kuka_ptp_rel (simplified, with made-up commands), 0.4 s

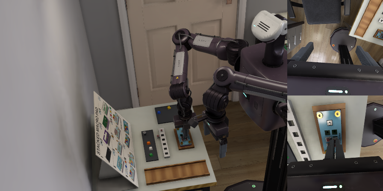R joints 80 62 -110 122 -68 -19 70, 335 -237 52, 0 0 -100, -98 21 0, 3. L joints 161 35 -130 112 -80 52 151, 403 193 442, 0 0 -100, 0 -100 0, 110. Torso joints 774. Base. Camera 877 1077 1532, -20 -74 -65, -94 33 -9

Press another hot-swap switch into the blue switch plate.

R: PTP_REL {A1 -0.92, A2 -0.29, A3 -0.34, A4 -0.88, A5 1.07, A6 -0.63, A7 -0.80}
R: GRIP(0.2)
